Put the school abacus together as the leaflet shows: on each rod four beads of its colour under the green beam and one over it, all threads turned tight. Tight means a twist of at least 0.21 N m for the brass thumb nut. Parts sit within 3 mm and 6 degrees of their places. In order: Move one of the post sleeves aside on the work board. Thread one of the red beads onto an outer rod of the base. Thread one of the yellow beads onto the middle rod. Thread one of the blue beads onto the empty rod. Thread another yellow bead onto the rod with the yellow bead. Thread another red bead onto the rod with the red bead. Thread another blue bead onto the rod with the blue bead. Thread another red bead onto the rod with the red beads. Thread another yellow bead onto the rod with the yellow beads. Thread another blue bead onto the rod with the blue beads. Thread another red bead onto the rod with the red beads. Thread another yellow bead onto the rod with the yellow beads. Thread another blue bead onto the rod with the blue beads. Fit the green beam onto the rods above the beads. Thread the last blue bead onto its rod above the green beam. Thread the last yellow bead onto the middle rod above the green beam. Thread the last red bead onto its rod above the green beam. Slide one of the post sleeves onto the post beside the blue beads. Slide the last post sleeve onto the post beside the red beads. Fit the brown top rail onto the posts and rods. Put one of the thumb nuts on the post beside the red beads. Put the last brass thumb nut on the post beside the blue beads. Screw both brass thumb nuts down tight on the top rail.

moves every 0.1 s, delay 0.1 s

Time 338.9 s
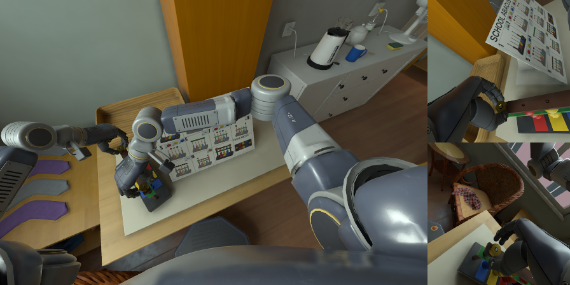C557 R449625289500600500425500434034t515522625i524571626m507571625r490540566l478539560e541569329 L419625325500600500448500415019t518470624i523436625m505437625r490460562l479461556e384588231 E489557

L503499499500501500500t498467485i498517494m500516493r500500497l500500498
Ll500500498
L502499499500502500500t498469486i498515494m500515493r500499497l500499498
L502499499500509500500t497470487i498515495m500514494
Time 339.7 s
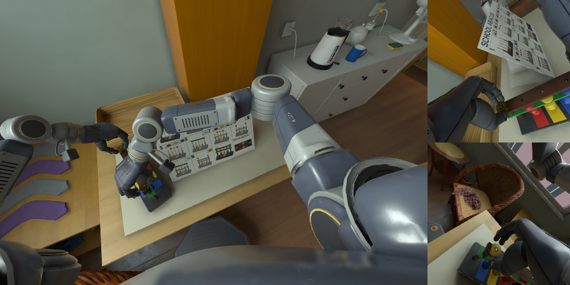C557 R449625289500600500425500434034t515522625i524571626m507571625r490540566l478539560e541569329 L419625325500600500432500426018t518470624i523436625m505437625r490459557l479459552e384587233 E489557

Lt495474490r500498499
L502499499500501500500i499512496
L502499499500506500500t495474490i498511496
L502500499500512500500t495475490
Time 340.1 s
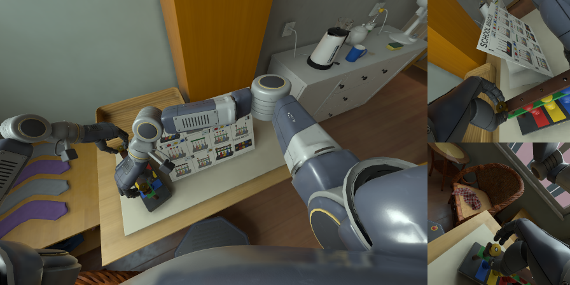C557 R449625289500600500425500434034t515522625i524571626m507571625r490540566l478539560e541569329 L419625325500600500431500427019t517470624i524437625m506436625r490457556l478458551e383586234 E489557

L502500499500515500500
L502499499500514501500
L501499499500509501500t495473490
Lt495472489
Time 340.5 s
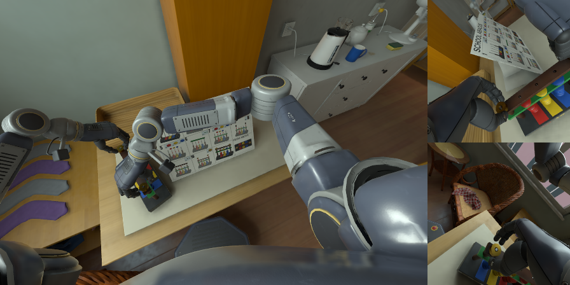C557 R449625289500600500425500434034t515522625i524571626m507571625r490540566l478539560e541569329 L419625325500600500419500442019t517470624i523437624m507436625r490457556l478458551e383586238 E489557

hold
hold
L501499500500507500500
L501499500500513500500
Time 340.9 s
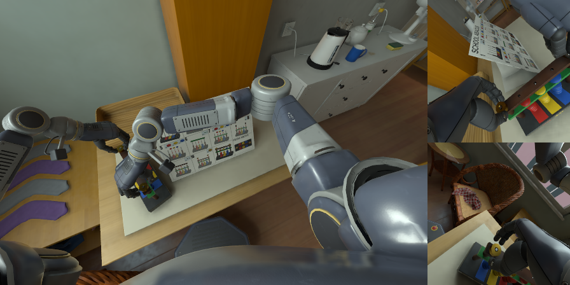C557 R449625289500600500425500434034t515522625i524571626m507571625r490540566l478539560e541569329 L419625325500600500416500445019t517470624i523437625m507436625r490457556l478458551e383586238 E489557

L502499500500515500500t494472488i499512496m499513494e499494514
L502499500500515500500
L502499500500510500500
hold
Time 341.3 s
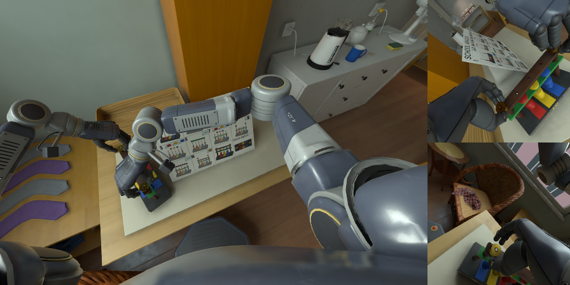C557 R449625289500600500425500434034t515522625i524571626m507571625r490540566l478539560e541569329 L419625325500600500408500462018t517470624i524437624m506436625r490457556l478458551e383585243 E489557

hold
L502498500500496500500t496479493i498508498m500510496
L501498500500490500500t498493498i499503499m500504499
L501498500501480500500t500501500i500499500m500499500
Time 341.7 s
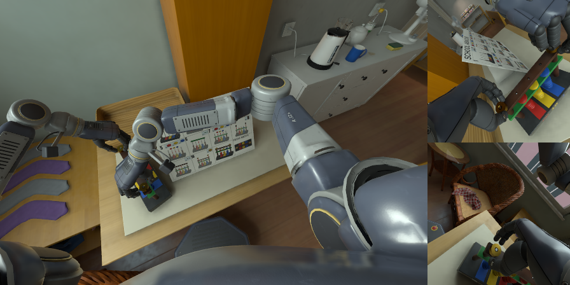C557 R449625289500600500425500434034t515522625i524571626m507571625r490540566l478539560e541569329 L419625325500600500408500460019t517470624i524437625m505436625r490457556l478458551e383585243 E489557

L501498500501471501500t500502500i500498500m500498500e500503478
L501498500500467500500t500502500i500496500m500497500
L501499499500467500500t501503500i500496500m500496500
L502499499500467500500t500505500i500493500m500495500r500502504l500501504e501501484
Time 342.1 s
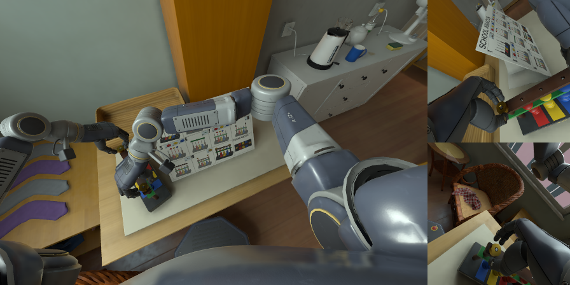C557 R449625289500600500425500434034t515522625i524571626m507571625r490540566l478539560e541569329 L419625325500600500433500426025t516474624i524434625m505433626r490457556l478458551e383586235 E489557

L502499499500467500500t499504500i500496501l500501503
L502499499500472500500m501498500r500502507l501502506
L501499499500478500500r500500504l500500503
L501499499500488500500i499500500r500500504l500500503
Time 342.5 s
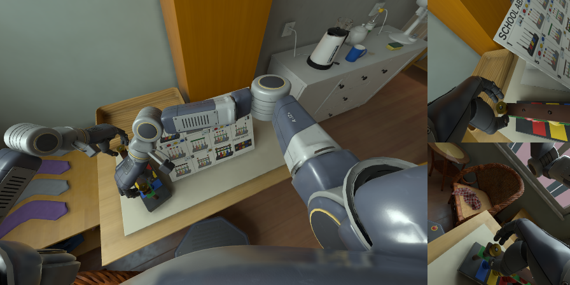C557 R449625289500600500425500434034t515522625i524571626m507571625r490540566l478539560e541569329 L419625325500600500472500404034t516478624i524429626m506429625r490459562l478460556e384587229 E489557

L501499500500496500500l500500502
Lr500500502
Lr500500502
Lt499496500i500505500m500505500r500501502l501501502
L502501498t499489500m500511500
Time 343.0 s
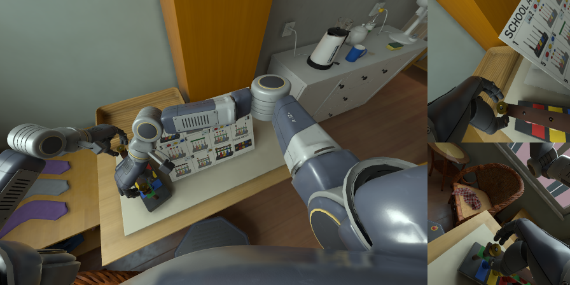C557 R449625289500600500425500434034t515522625i524571626m507571625r490540566l478539560e541569329 L419625325500600500479500402034t516478624i523429626m506429625r490459565l478460558e384588229 E489557

Li500506500m500506500e499498500
L501501499t500496500i500506500
L501500499500501500500t500499500i500501500m500503499
L501500499500506500500t501486496i499506498m499510497r500500498l500499499
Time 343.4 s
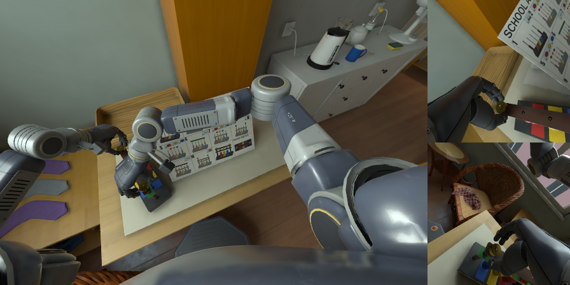C557 R449625289500600500425500434034t515522625i524571626m507571625r490540566l478539560e541569329 L419625325500600500479500402022t515472625i524435626m506434626r490460566l479461560e384587229 E489557

L501500499500512500500t503474490i498511496m499515494r500500497l500500497
L501500499500515500500t504469487i498514495m499517493r500500497l501500497
L502500499500514500500t502474490i499512496m500514494r500500497l501500497
L502499500500509500500t499481493i499509497m500511495r500500497l501499497
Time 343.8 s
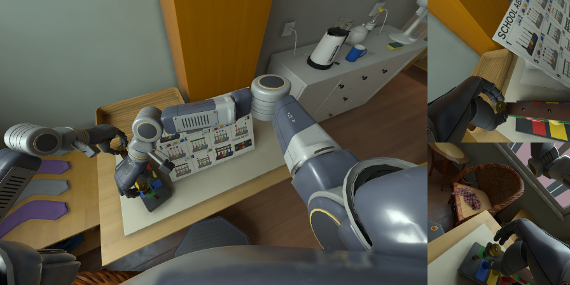C557 R449625289500600500425500434034t515522625i524571626m507571625r490540566l478539560e541569329 L419625325500600500464500407018t517470624i523436625m505436626r490460564l479461557e383586229 E489557

Lt498480493r500500497
Lt497478492i498510496m500511495r500500497l500500498
Lt497475490i498511496m501512495r500500497l500500498
L502499499500501500500t497473490i498512496m501513495l500500498
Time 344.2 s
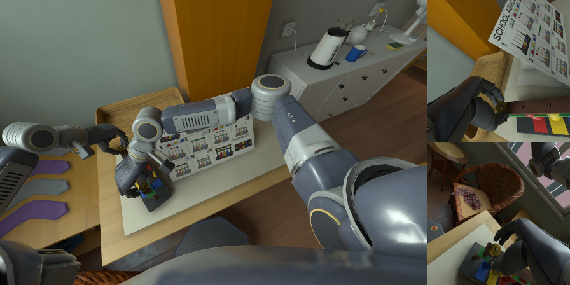C557 R449625289500600500425500434034t515522625i524571626m507571625r490540566l478539560e541569329 L419625325500600500457500410019t518470624i524436625m505437625r490460560l479460554e383586230 E489557

L502499499500506500500t497472489i498513496m500513494r500499498l500499498
L503499499500512500500m500514494e498497505
L502499499500515500500
L502499499500515500500t496472489r499499499l500499499
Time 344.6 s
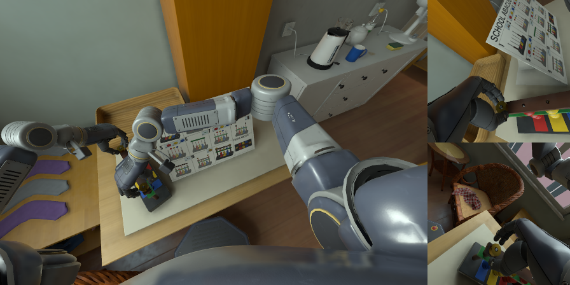C557 R449625289500600500425500434034t515522625i524571626m507571625r490540566l478539560e541569329 L419625325500600500450500414019t518470624i523436625m506437625r491459558l479459552e383586230 E489557

L502499499500509500500
Lt493473489i499512496m499513495r499499499
hold
Lt492474489i500511496m499512495r500498499
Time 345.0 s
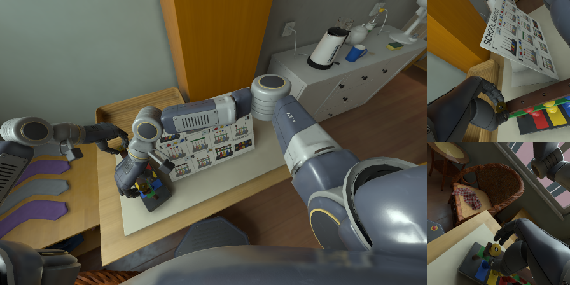C557 R449625289500600500425500434034t515522625i524571626m507571625r490540566l478539560e541569329 L419625325500600500439500421018t519470624i523437625m506437625r490459556l478458551e383585232 E489557

L501499499500502500500
L501500499500507500500t492475490
L501499500501512500500
L501499500500515500500t492475490i498509498m501514494
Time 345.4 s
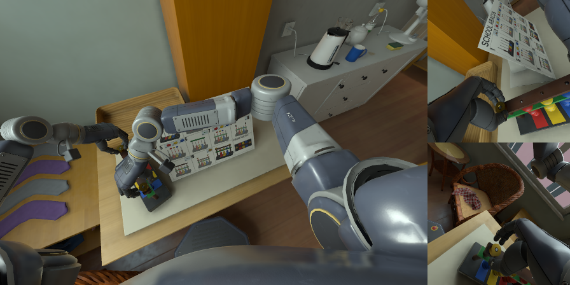C557 R449624289500600500425500434034t515522625i524571626m507571625r490540566l478539560e541569329 L419625325500600500435500424017t518469624i524438624m505436626r490457556l478458551e383586233 E489557

L501499501500515500500e498495512
L500499501500510501500
Lt489475490i498507497
Lt487476490m500513494
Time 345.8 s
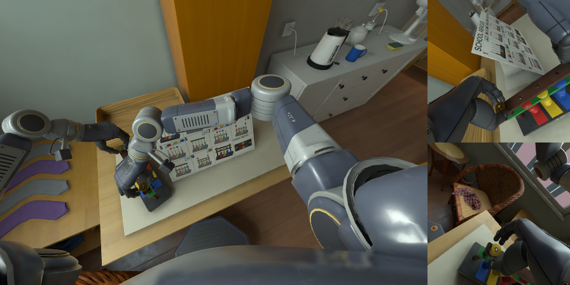C557 R449625289500600500425500434034t515522625i524571626m507571625r490540566l478539560e541569329 L419625325500600500422500437016t520469624i524439625m505437625r490457556l478458551e382584236 E489557

Lt487477491i499506498m501512495
L500499500500502500500m501513495
L500499500500509500500t487476490i499507498m501513494
L501500500500516500500
L501499500500512500500t487477491m500513495
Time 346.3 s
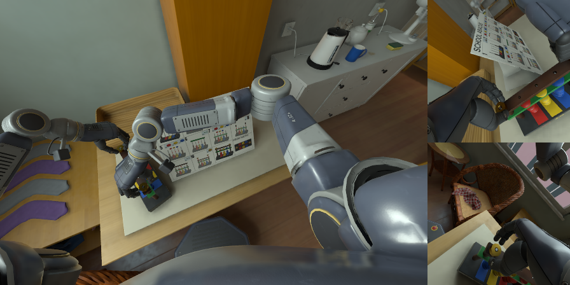C557 R449625289500600500425500434034t515522625i524571626m507571625r490540566l478539560e541569329 L419625325500600500421500439017t520469624i524438625m506436626r490457556l478458551e382584238 E489557

hold
L499499503501501501500i499504499
hold
L499499503501502500500t489480492i500503499m499513494
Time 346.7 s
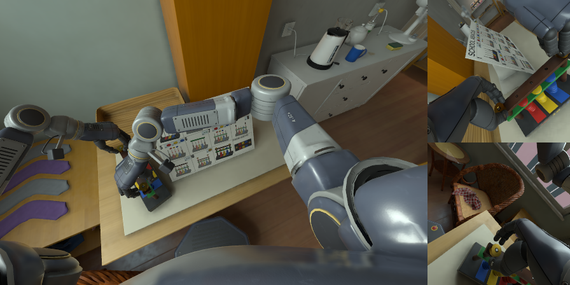C557 R449625289500600500425500434034t515522625i524571626m507571625r490540566l478539560e541569329 L419625325500600499413500450016t518469624i523440624m507435626r490457556l478458551e382584240 E489557

L499499503501509500500
L499499503500515501500t490481493i500503499
L499499504500511501500i500502499
Lt488480492
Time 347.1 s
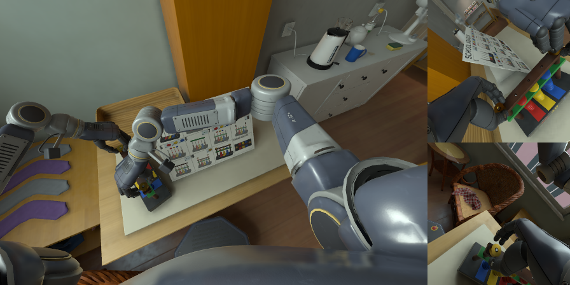C557 R449625290500600500425500434034t515522625i524571626m507571625r490540566l478539560e541569329 L419625325500600499408500461015t519468624i524441624m507436626r490457556l478458551e382584243 E489557

L500499503501501500500
hold
hold
L500499503501509501500t487479491m499514494e499493510
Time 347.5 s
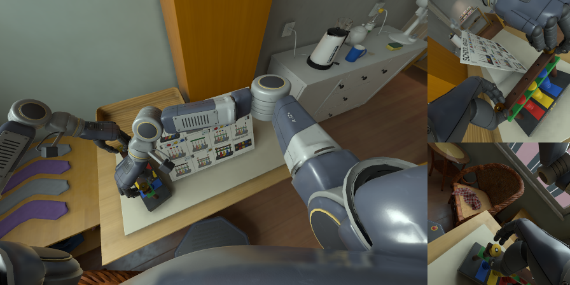C557 R449625289500600500425500434034t515522625i524571626m507571625r490540566l478539560e541569329 L419625325500600499407500464015t520468624i524441624m507436626r490457556l478458551e382584244 E489557

L500499503501516501500
L500499504501512500500
L500499504501505500500
hold
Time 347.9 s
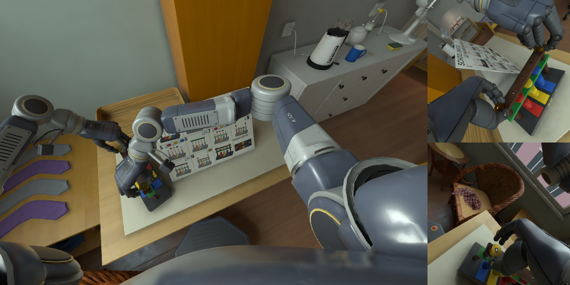C557 R449625289500600500425500434034t515522625i524571626m507571625r490540566l478539560e541569329 L419625325500600500402500479013t522466623i524441624m506436626r490457556l478458551e382582248 E489557

Lm500515493
L500499504500502501500
L500499504500509501500
L500499504501515500500
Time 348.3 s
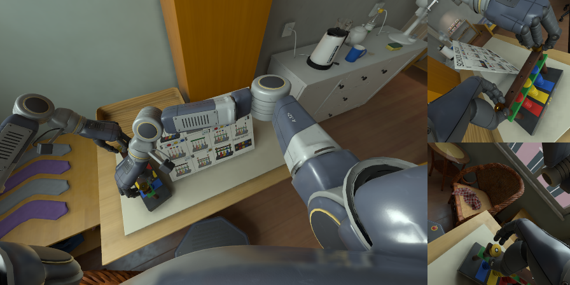C557 R449625290500600500425500434034t515522625i524571626m507571625r490540566l478539560e541569329 L419625325500600499402500482013t522466623i524441624m507436625r490457556l478458551e383582249 E489557

L500499503501512500500
Lt495480493i498506498m499514495
Lt496481493i498507498m498515495
L500499505
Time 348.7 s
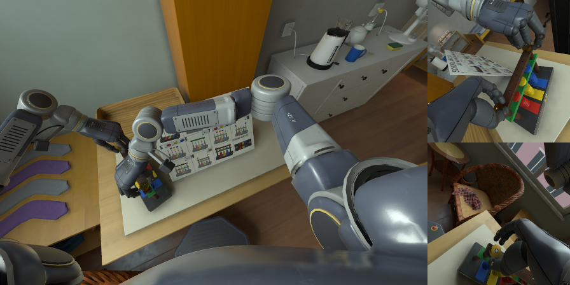C557 R449625290500600500425500434034t515522625i524571626m507571625r490540566l478539560e541569329 L419625324501600500400500496010t522464623i523442623m507435625r490457556l478458551e383582253 E489557

Lt494485494
Lt493489496i499503499m499512495
Lt492494498i500501500m500510496
Lt491497499i500499500m500508497
L499498504t491499499i500498500m500507497
L500495504t490500500i500498501m499506498
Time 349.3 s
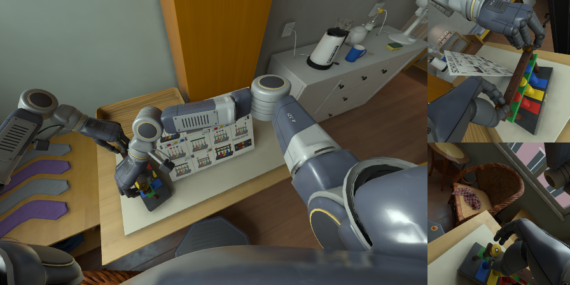C557 R449625290500600500425500434034t515522625i524571626m507571625r490540566l478539560e541569329 L419625325501600499400501496007t526461622i523442624m507437626r490457556l478458551e383581253 E489557

L500492504t490501500i500498501
L500490504t490501500m500505498r500500501l500500501
L500491503t491500500m500506498
L500494501r500501502l500501502
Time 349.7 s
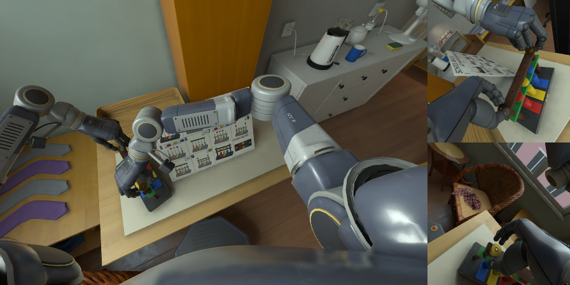C557 R449625289500600500425500434034t515522625i524571626m507571625r490540566l478539560e541569329 L419623325500600500400500496010t519465623i523440625m506440625r490457556l478458551e383580253 E489557

L501497499m500501500
L501498498r500501502
Lt499503501i501498501m500498501r500502508l501502507
Lt499500500i501500500m500499500r500501506l501501505
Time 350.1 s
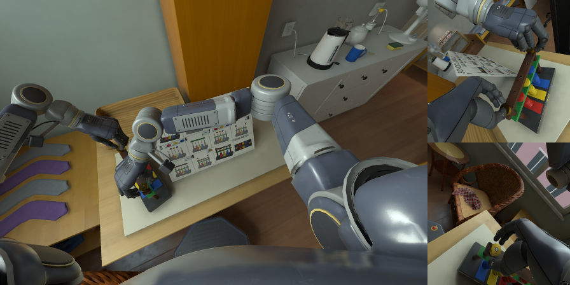C557 R449625289500600500425500434034t515522625i524571626m507571625r490540566l478539560e541569328 L419622325500600500400500495008t516464623i523440625m506442624r490458558l478459553e383580253 E489557

Lr500500502l501500502
L501499500500498500500t500500501i500500499m500499500e499497499
L501499499500493500500t500506501i500495501m500494501r500501500l500500501
L501499498500485501500t500511501i500490501m500489501r500500502
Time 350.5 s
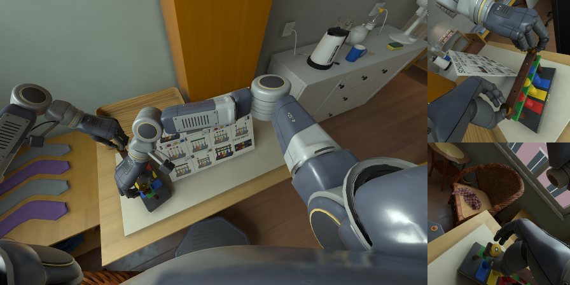C557 R449625289500600500425500434034t515522625i524571626m507571625r490540566l478539560e541569328 L419622325500600500400500494009t515464623i524440624m506441624r490459563l479460557e383579252 E489557

L502500499500476500500t500512501i500490501m500489501r500500502
L502499499500469500500m500493500r500500502l500500501e498507473
L501499499500465500500t500504500l500500501
L501499499500464500500e499503472
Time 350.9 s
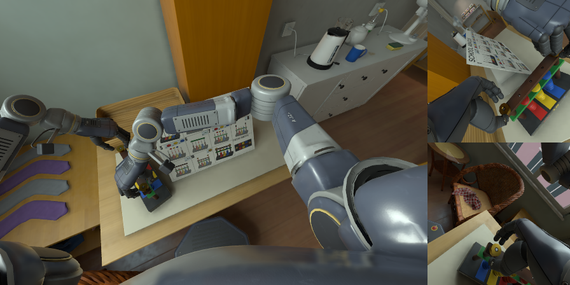C557 R449625289500600500425500434034t515522625i524571626m507571625r490540566l478539560e541569329 L419622325500600500411500455033t515477625i524429626m506429625r490460565l478461559e382582243 E489557

L502499499500464500500
L502499499501467500500
L502499499501473500500e500498486
L501499500500482500500
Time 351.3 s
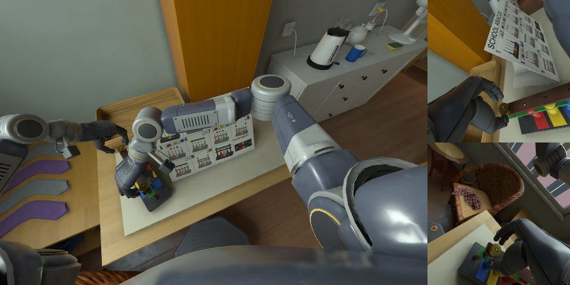C557 R449625289500600500425500434034t515522625i524571626m507571625r490540566l478539560e541569329 L419622325500600500444500417034t515478624i524429626m506429625r490460566l478461559e382583232 E489557

L501499499500492500500
L501500499500498500500
L501500499
hold
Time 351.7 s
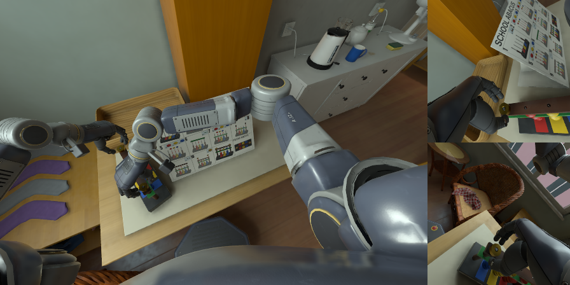C557 R449625289500600500425500434034t515522625i524571626m507571625r490540566l478539560e541569329 L419622325500600500454500411034t515478624i524429626m506429625r490460566l478461559e382582230 E489557

L501501499
L501504499
L501507499
L502508499
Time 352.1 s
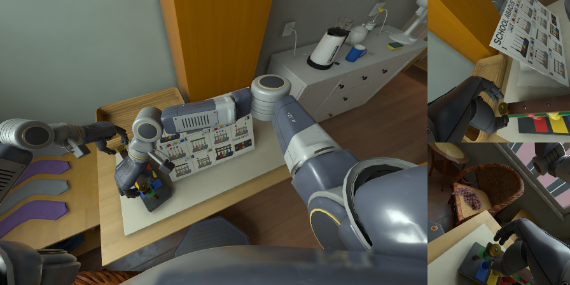C557 R449625289500600500425500434034t515522625i524571626m507571625r490540566l478539560e541569329 L419623325500600500454500411034t515478624i524429626m506429625r490460566l478461559e382583230 E489557

L501506499
hold
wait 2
L502500500t500494500i500506500m500508500
Lm500511500
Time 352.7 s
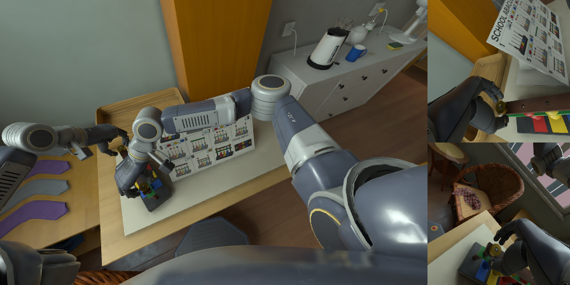C557 R449625289500600500425500434034t515522625i524571626m507571625r490540566l478539560e541569329 L419625325500600500454500411034t515478624i524429626m506429625r490460566l478461559e382584229 E489557

Li500506500m500505500
L501499499500501500500i500506500
L501499499500506500500t500493498i499504499m500504498
L501499499500511500500t502479493i499509496m499512495r500500498l501500498
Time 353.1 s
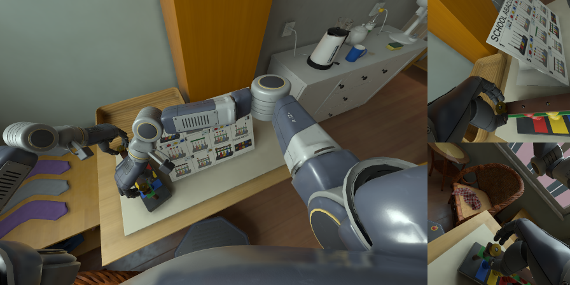C557 R449625289500600500425500434034t515522625i524571626m507571625r490540566l478539560e541569329 L419626325500600500454500411024t515473625i524435626m506435626r490460566l478461559e382584230 E489557

L501499499500509500500t502475491i498511495m499514494r500500497
Ll501500497
Li498511497m500513495r500500497
Lr500500497l500500498
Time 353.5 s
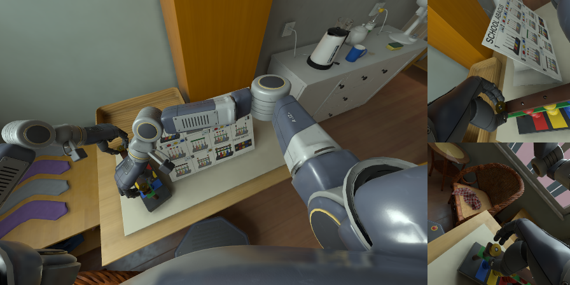C557 R449625289500600500425500434034t515522625i524571626m507571625r490540566l478539560e541569329 L419626325500600500444500417019t517471624i523437625m506436625r490460563l479461557e382584231 E489557

Lt500477492l500500498
Lr500500497l500499498
L501499499500504500500t499478493l500499498
L501499499500510500500t499479493i499510497m500512495r500499497l500499498e498496507
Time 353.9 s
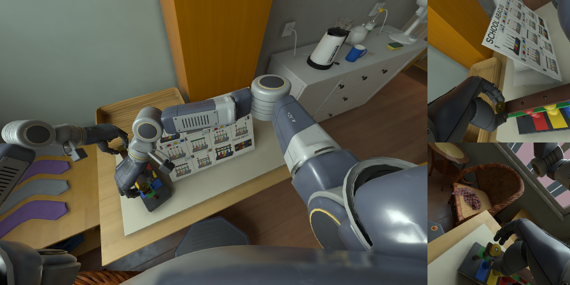C557 R449625289500600500425500434034t515522625i524571626m507571625r490540566l478539560e541569329 L419626325500600500444500417019t516471624i523437625m506436625r490460560l479460555e382584231 E489557

L501499499500511500500t499478492l500499498
Lt498475491i499512496m499513495l500499498
L502499499500502500500t498473490i498513495m499514494r499499499
Lt497472489
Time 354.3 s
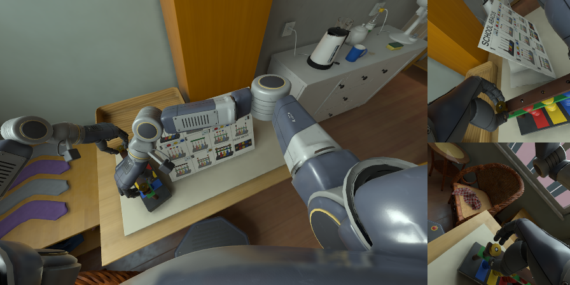C557 R449625289500600500425500434034t515522625i524571626m507571625r490540566l478539560e541569328 L419625325500600500435500424019t518471624i524437625m506437625r490459557l478459552e382583232 E489557

Lt497473489r500499499
L501499499500504500500t496473490r500499499
L501499499500511500500
L502499499500511501500
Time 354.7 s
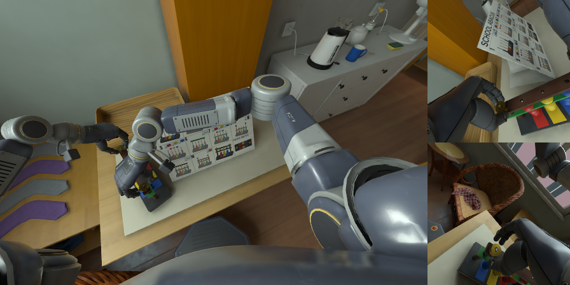C557 R449625289500600500425500434034t515522625i524571626m507571625r490540566l478539560e541569329 L419625325500600500433500426019t518471624i523437625m506437625r490458556l478458551e382584233 E489557

L501499499500506500500
Lt494474490
hold
hold
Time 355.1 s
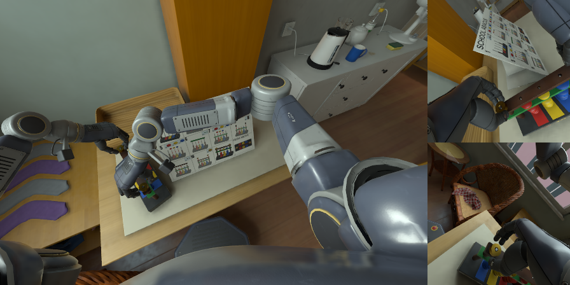C557 R449625289500600500425500434034t515522625i524571626m507571625r490540566l478539560e541569329 L419625325500600500426500433018t519470624i523437625m505437625r490458556l478458551e382584235 E489557

L501499500500507501500t493475490i499512496m500513494
L501499500500513501500
L501499499500510500500t491475490i498511496
hold
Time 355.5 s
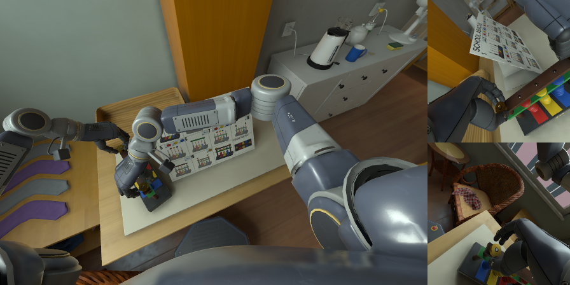C557 R449625289500600500425500434034t515522625i524571626m507571625r490540566l478539560e541569329 L419625325500600500419500442017t519470624i525438625m505437625r490458556l478458551e382583237 E489557

hold
L501499500
L501499500501502500500t490475490i499510497m501513494
L501499500500508500500
L501499500500512500500t489475489e499495512
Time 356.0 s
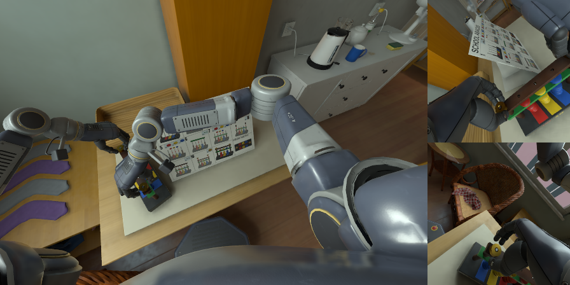C557 R449625289500600500425500434034t515522625i524571626m507571625r490540566l478539560e541569329 L419625325500600500417500444017t519470624i524438625m505437625r490458556l478458551e382584238 E489557

L501499500500509500500
Lt488475490
L503499499500502500500
Lt496476491m501512495
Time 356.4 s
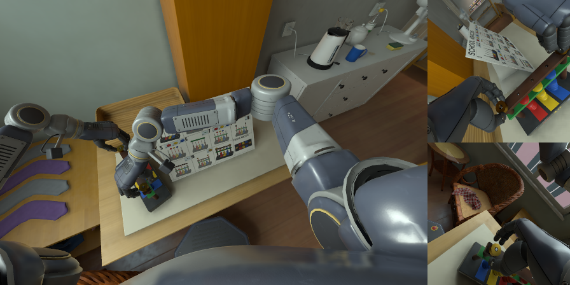C557 R449625289500600500425500434034t515522625i524571626m507571625r490540566l478539560e541569328 L419625325500600500412500453018t512470623i525437625m505438625r490458556l478458551e382583240 E489557

L502499499500502500500
L502499499500508500500t497476491
L502499499500513501500t497477491m500511495
L503499499500510501500i497510497
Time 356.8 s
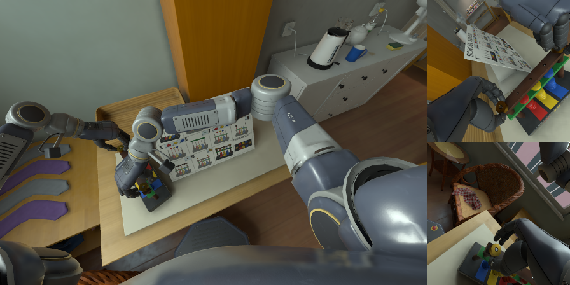C557 R449625289500600500425500434034t515522625i524571626m507571625r490540566l478539560e541569329 L419625325500600500409500459018t512471624i525437625m506437625r490458556l478458551e382583242 E489557

L503499498500504500500
Lt505479493i497511496m500509496
Lt508480494
L502498497500502500500
